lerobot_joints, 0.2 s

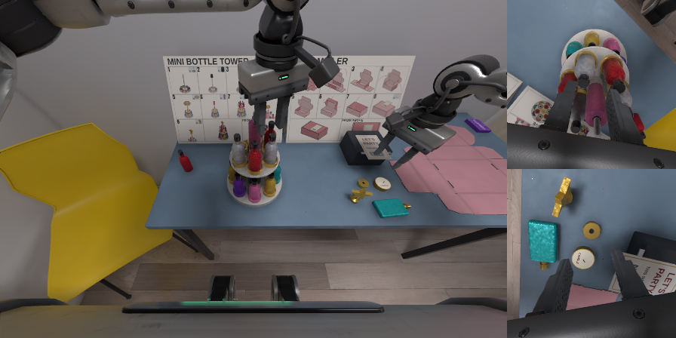R joints 113 69 -124 102 -84 77 -87, 418 -368 142, 0 0 -100, 89 45 0, 46. L joints 108 8 -94 89 -72 89 -73, 402 -35 263, 1 0 -100, -45 89 0, 35. Torso joints 383. Base. Head 0 53. Camera 115 0 488, 61 0 -80, 0 -100 0
{"right_j1.pos": 113.4, "right_j2.pos": 68.8, "right_j3.pos": -124.0, "right_j4.pos": 102.5, "right_j5.pos": -84.2, "right_j6.pos": 76.6, "right_j7.pos": -86.5, "right_grip.pos": 41, "left_j1.pos": 108.3, "left_j2.pos": 8.3, "left_j3.pos": -93.8, "left_j4.pos": 89.1, "left_j5.pos": -72.2, "left_j6.pos": 89.2, "left_j7.pos": -73.0, "left_grip.pos": 32, "t1.pos": 383.3, "forward.pos": 0.0, "left.pos": 0.0, "turn_left.pos": 0.0, "pan.pos": -0.1, "tilt.pos": 52.7}

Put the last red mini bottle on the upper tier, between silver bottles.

{"right_j1.pos": 113.4, "right_j2.pos": 68.8, "right_j3.pos": -124.0, "right_j4.pos": 102.5, "right_j5.pos": -84.2, "right_j6.pos": 76.7, "right_j7.pos": -86.5, "right_grip.pos": 41, "left_j1.pos": 109.8, "left_j2.pos": 15.8, "left_j3.pos": -92.6, "left_j4.pos": 97.5, "left_j5.pos": -71.1, "left_j6.pos": 90.5, "left_j7.pos": -71.9, "left_grip.pos": 32, "t1.pos": 383.3, "forward.pos": 0.0, "left.pos": 0.0, "turn_left.pos": 0.0, "pan.pos": -0.1, "tilt.pos": 52.6}
